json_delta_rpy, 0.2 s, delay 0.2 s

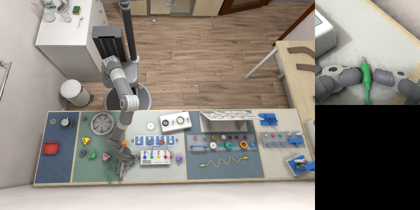R 762 101 791, 66 41 -63, 63 -76 16, 15, tips 0 -21 158, 30 125 157, 0 18 160, -30 122 159. Base. Camera 767 264 2279, -33 5 -94, 6 100 3

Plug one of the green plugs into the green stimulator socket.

{"arm": {"grip": 0.01, "thumb": {"thumb_x": 0.0, "thumb_y": 3.0, "thumb_z": 0.3}, "middle": {"middle_x": 0.0, "middle_y": -3.1, "middle_z": 0.0}}}
